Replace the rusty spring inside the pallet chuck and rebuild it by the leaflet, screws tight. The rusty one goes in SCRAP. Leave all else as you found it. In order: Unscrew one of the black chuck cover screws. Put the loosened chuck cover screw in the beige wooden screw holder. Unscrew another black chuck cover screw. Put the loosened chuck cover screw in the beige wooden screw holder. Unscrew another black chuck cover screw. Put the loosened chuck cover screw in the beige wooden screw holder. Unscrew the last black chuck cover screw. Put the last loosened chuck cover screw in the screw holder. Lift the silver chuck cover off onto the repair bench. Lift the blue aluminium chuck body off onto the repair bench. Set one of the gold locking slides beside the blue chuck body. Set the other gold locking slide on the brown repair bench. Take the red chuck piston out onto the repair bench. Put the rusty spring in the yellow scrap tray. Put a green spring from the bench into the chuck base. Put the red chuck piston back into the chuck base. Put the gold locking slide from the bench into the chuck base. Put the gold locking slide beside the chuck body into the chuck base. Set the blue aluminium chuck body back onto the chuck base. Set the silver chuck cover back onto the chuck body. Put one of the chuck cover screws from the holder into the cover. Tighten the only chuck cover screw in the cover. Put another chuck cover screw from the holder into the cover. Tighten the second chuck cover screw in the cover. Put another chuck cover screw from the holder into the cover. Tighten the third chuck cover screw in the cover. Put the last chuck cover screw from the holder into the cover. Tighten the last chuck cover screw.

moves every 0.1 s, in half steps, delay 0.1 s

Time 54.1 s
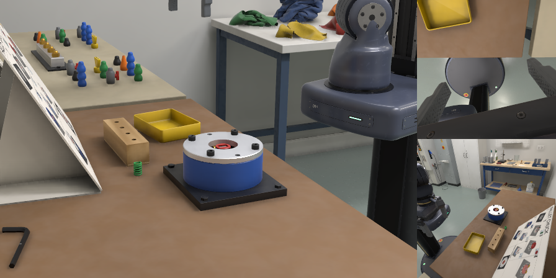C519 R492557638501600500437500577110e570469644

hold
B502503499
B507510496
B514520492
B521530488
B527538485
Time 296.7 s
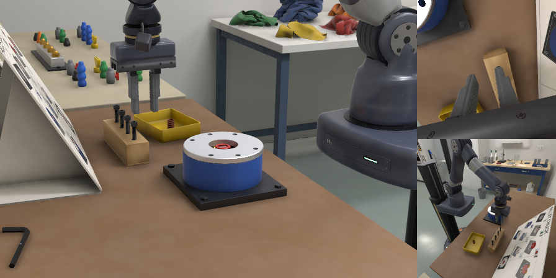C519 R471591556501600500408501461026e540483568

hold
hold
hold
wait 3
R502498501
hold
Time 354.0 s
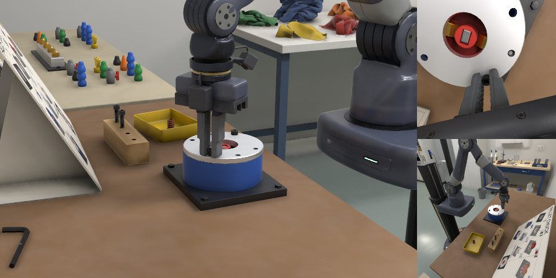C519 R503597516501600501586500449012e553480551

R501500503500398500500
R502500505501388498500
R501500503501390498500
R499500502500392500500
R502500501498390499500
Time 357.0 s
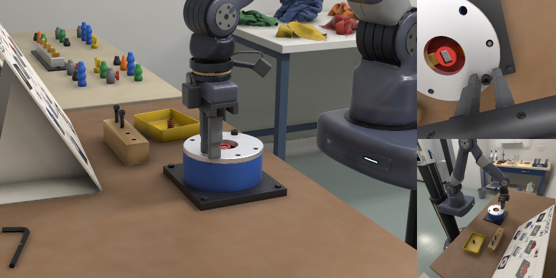C519 R503597516501600501539501408020e553480551

hold
hold
hold
hold
hold
R499500502500546500500
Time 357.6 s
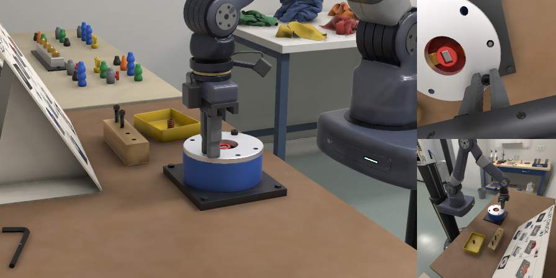C519 R503597516501600501539501408012e553480551

R499500502500592500500
R499500502500606500500
R499500502500610500500
R501500503502610501500
R501500503502608501500
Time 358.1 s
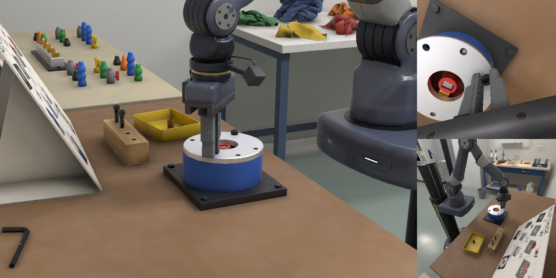C519 R503597516501600501455501411012e552480551

R501500503500608500500
R501500503500610500500
R501500503502610501500
R501500503500608500500
R501500503500610500500
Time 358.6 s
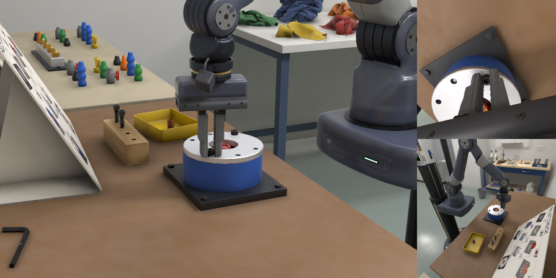C519 R503597516501600501400501494012e553480551

R501500503500610500500
R501500503500608500500
R501500503500610500500
R501500503500608500500
R501500503502608501500
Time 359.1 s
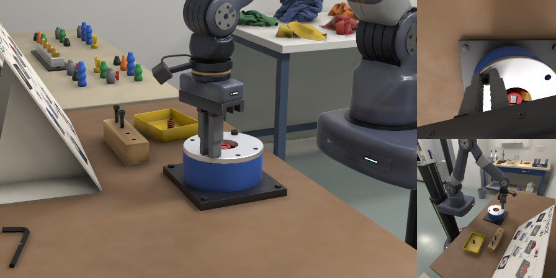C519 R503597516501600501445500583012e552480551

R501500503500610500500
R501500503500608500500
R501500503500610500500
R501500503500608500500
R501500503500610500500
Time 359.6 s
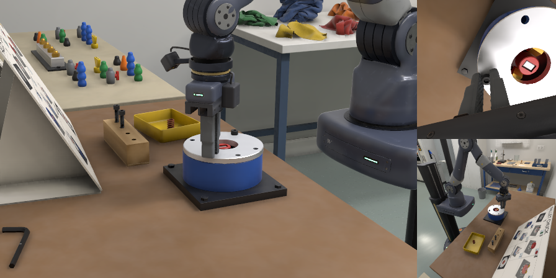C519 R503597516501600501545499590012e553480551

R501500503502608501500
R501500503502608501500
R501500503500608500500
R501500503500608500500
R501500503500608500500
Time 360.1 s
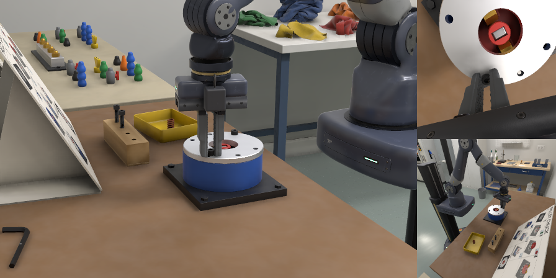C519 R503597516501600501600499507012e552480551

R501500503500610500500
R501500503502596501510
R501500503502518501507
R502500501500434500500
R502500501500398500500
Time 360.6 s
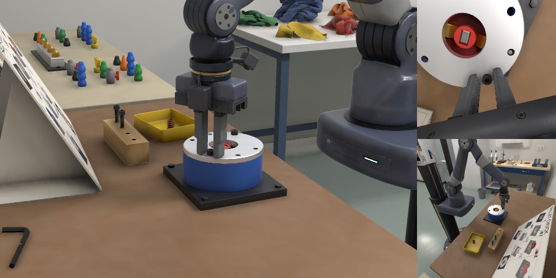C519 R503597516501600501588500453019e553480551

R501500503500390500500
R501500503501390498500
R499500502501390498500
R499500502500392500500
R502500501500392500500
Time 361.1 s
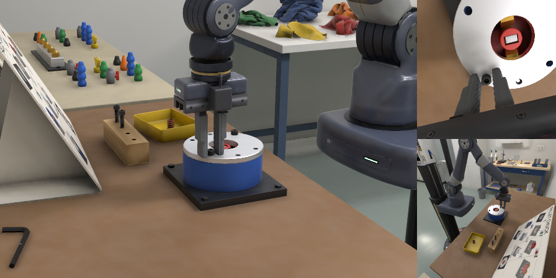C519 R503597516501600501585499552019e552480551

R502500501500390500500
R502500501499390497500
R502500501499390497500
R501500503500390500500
R501500503500392500500
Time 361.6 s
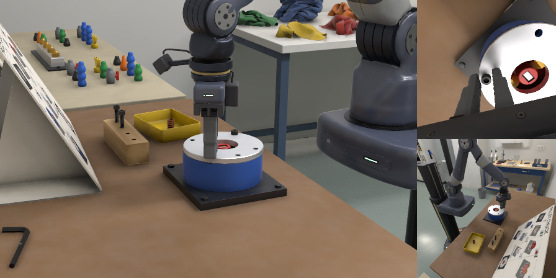C519 R503597516501600501498499600019e552480551

R502500501500390500500
R500500500500390500500
R501500503500390500500
R501500503500390500500
R501500503500390500500
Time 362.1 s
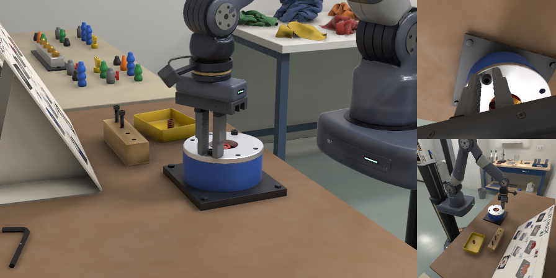C519 R503597516501600501412500548019e553480551

R501500503500390500500
R501500503500392500500
R499500502500392500500
R500500500500390500500
R502500501500390500500
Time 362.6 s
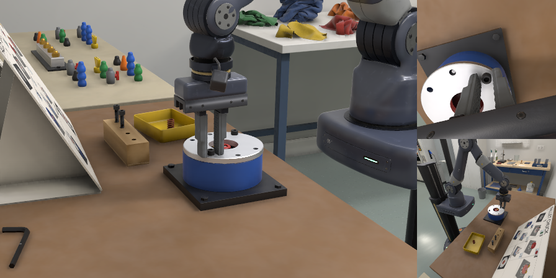C519 R503597516501600501414501448019e553480551

R502500501500392500500
R502500501500392500500
R502500501500392500500
R502500501500390500500
R501500503500398500500
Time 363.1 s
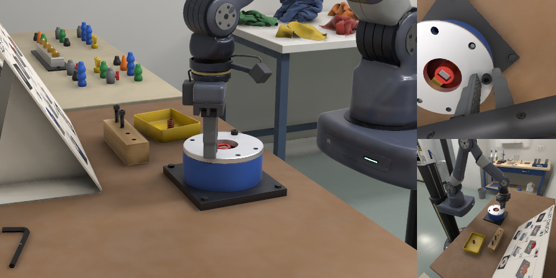C519 R503597516501600501501501400019e553480551

R501500503500436500500
R501500503500478500481
hold
hold
hold
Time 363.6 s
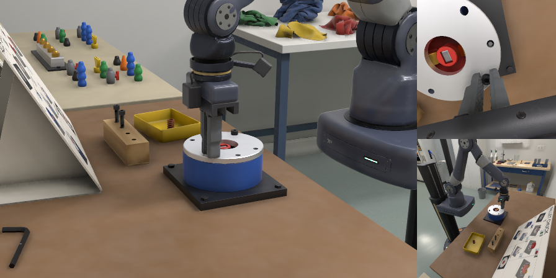C519 R503597516501600501539501408012e553479551

hold
hold
R499500502500546500500
R499500502500592500500
R499500502500606500500
R499500502500610500500
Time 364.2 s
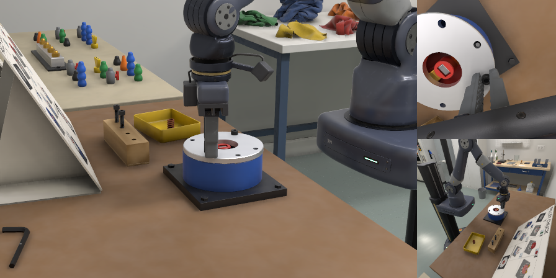C519 R503597516501600501495501400012e553480551

R501500503500610500500
R501500503502608501500
R501500503502608501500
R501500503500608500500
R501500503500610500500
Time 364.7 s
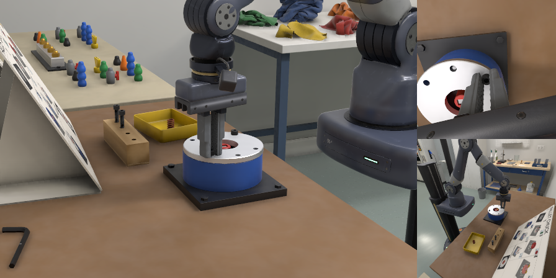C519 R503597516501600501411501454012e553480551

R501500503500610500500
R501500503500608500500
R501500503502610501500
R501500503502610501500
R501500503500608500500
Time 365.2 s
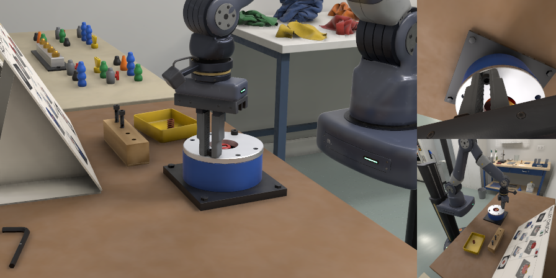C519 R503597516501600501411500545012e553480551

R501500503500608500500
R501500503500608500500
R501500503500608500500
R501500503502608501500
R501500503502608501500
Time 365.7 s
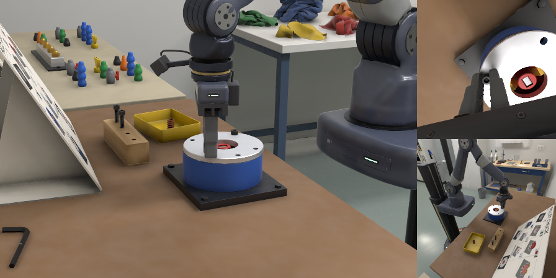C519 R503597516501600501504499600012e553480551

R501500503500608500500
R501500503500608500500
R501500503500610500500
R501500503500610500500
R501500503500610500500
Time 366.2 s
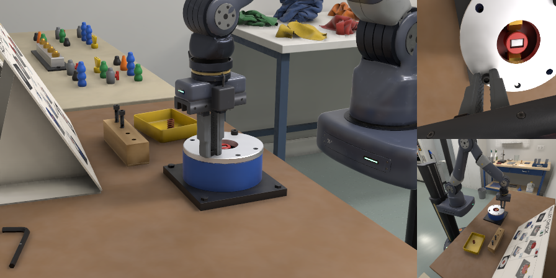C519 R503597516501600501583499556012e552480551

R501500503502610501500
R501500503502610501500
R501500503500608500500
R501500503500592500510
R501500503500518500508
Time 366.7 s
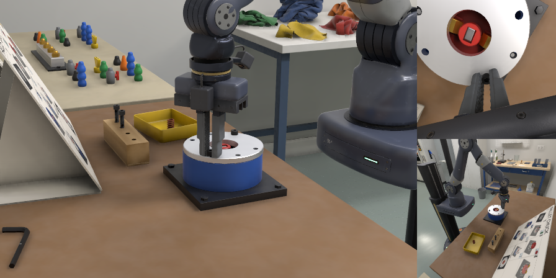C519 R503597516501600501590500457012e553480551

R501500503500434500500
R501500503500398500500
R501500503500392500500
R500500500500390500500
R500500500500390500500
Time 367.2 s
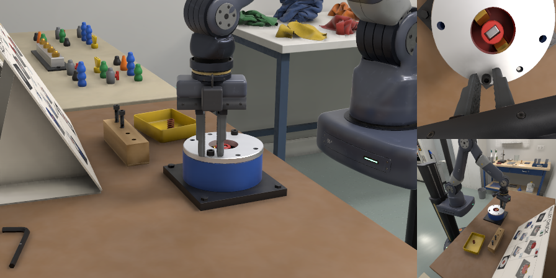C519 R503597516501600501599499513020e553479551

R501500503500390500500
R501500503500392500500
R499500502500392500500
R499500502500390500500
R500500500500392500500
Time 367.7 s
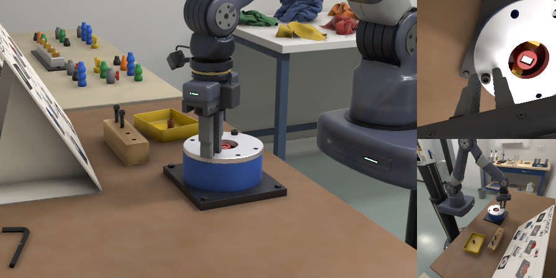C519 R503597516501600501539499592020e553479551

R502500501500390500500
R502500501500390500500
R501500503501390498500
R501500503501392498500
R499500502500390500500
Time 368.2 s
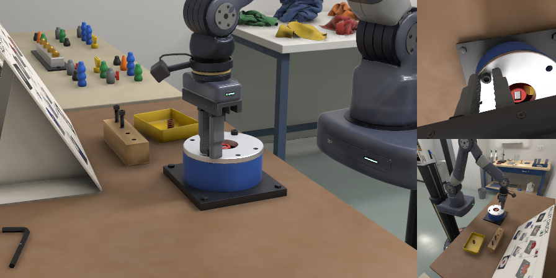C519 R503597516501600501449500586020e553480551

R500500500500388500500
R500500500500390500500
R500500500500392500500
R501500503500390500500
R501500503500392500500
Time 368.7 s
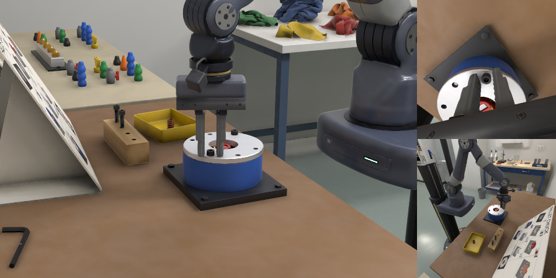C519 R503597516501600501401501487020e552480551

R501500503500392500500
R501500503500390500500
R501500503501390498500
R501500503501390498500
R502500501500390500500
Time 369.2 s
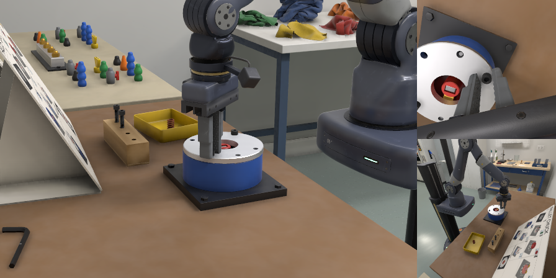C519 R503597516501600501461502408020e552480551

R502500501500392500500
R502500501500398500500
R501500503500436500480
R501500503500478500500
hold
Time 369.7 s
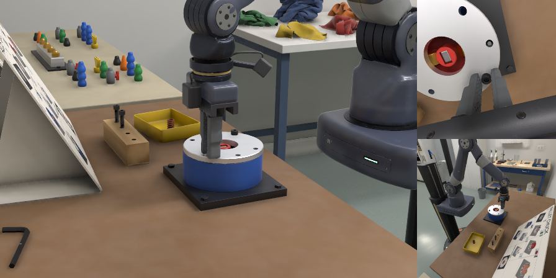C519 R503597516501600501539501408013e553480551

hold
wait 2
R501500503500544500500
R501500503500588500500
R501500503500602500500
R501500503500604500500
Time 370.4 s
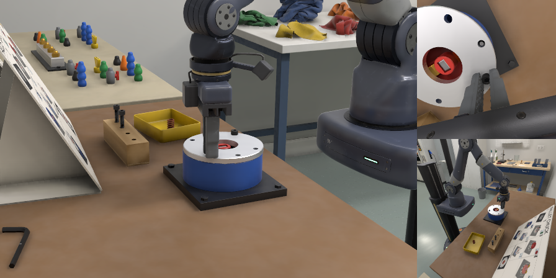C519 R503597516501600501507501400012e553480551

R501500503500606500500
R501500503500604500500
R501500503500602500500
R501500503500604500500
R501500503500606500500
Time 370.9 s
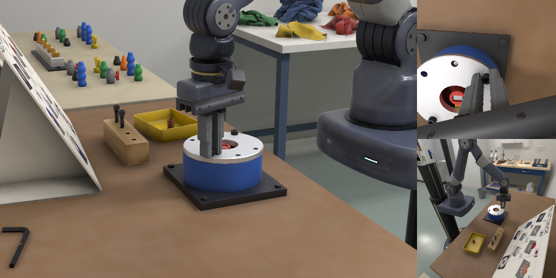C519 R503597516501600501420501439012e553480551

R501500503502604501500
R501500503502606501500
R501500503500604500500
R501500503500604500500
R501500503500606500500
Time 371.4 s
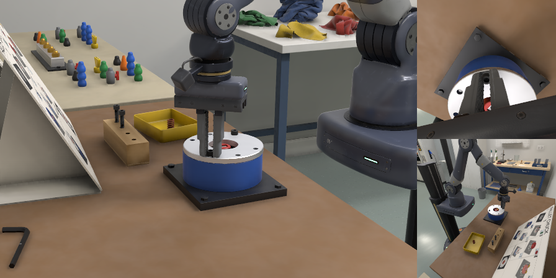C519 R503597516501600501406500535012e552480551

R501500503500604500500
R501500503500604500500
R501500503500604500500
R501500503500604500500
R501500503500604500500
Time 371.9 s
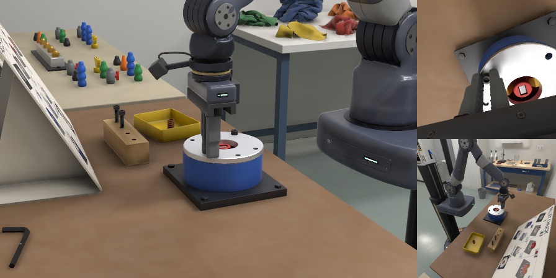C519 R503597516501600501478500598012e553480551

R501500503502606501500
R501500503502608501500
R501500503500606500500
R499500502500606500500
R501500503500606500500
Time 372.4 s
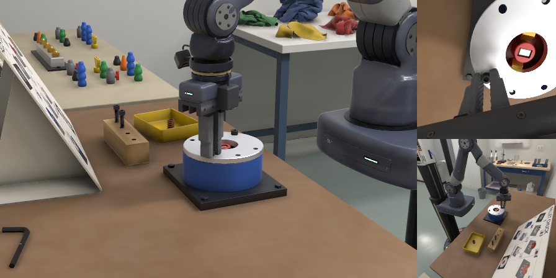C519 R503597516501600501562498578012e553480551

R501500503499604502500
R501500503499598502500
R501500503500562500500
hold
R502500501500504500500
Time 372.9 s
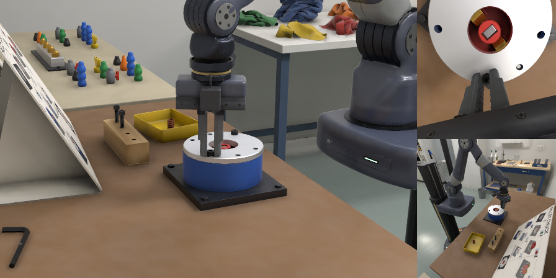C519 R503597516501600501600499494012e553479551

hold
hold
R502500501500500500510
hold
hold
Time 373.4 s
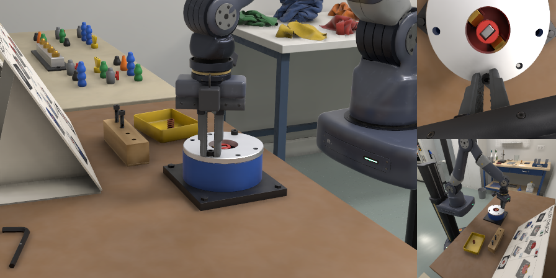C519 R503597516501600501600499492016e553479551

hold
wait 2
R499488502
R499476504500496500500
R487464519500472500500
R472462537500446500500
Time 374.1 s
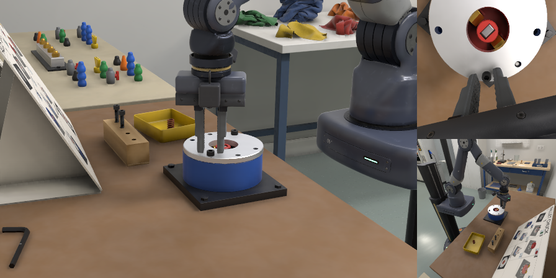C519 R503595516501600501600499493021e554479552

R459476555500434500500
R451492567500432500500
R444498573500432500500
R443498575500432500503
R443498575499430502500
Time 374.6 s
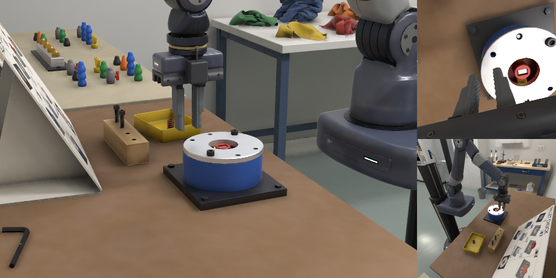C519 R492590531501600501587499550021e551478559

R446500574502432501500
R447500572502434501500
R446500574500432500500
R446498574500432500500
R447498572502432501500
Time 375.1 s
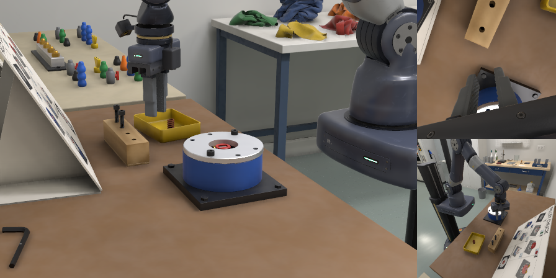C519 R477590552501600500538500592024e543481567

R447500572502432501500
R446500574502430501500
R450504569502432501500
R457508561502436501500
R475508536502460501500
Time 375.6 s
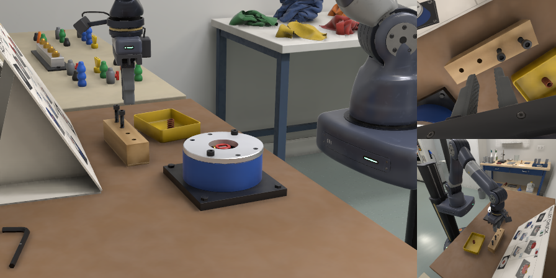C519 R462590571501600501475500597024e534487575

R494502511
hold
hold
hold
hold
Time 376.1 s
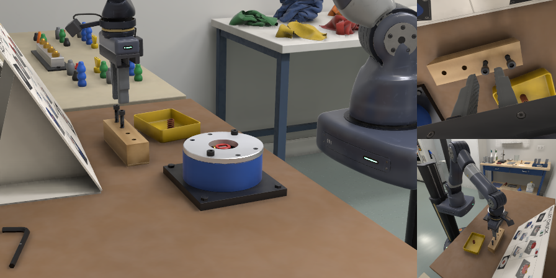C519 R459591576501600501458499591024e531489577

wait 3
R504516499500500500497
R505532498
R503534499
R502526501
R504514501
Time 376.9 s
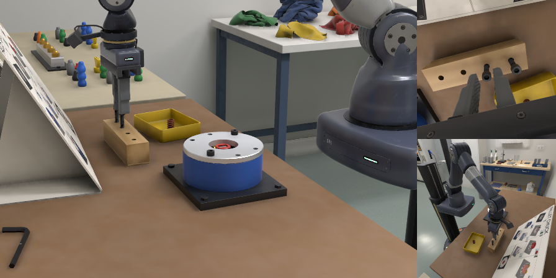C519 R459597576501600501458499591021e529490577

hold
R502498501
R500500500498500499479
hold
R502498501
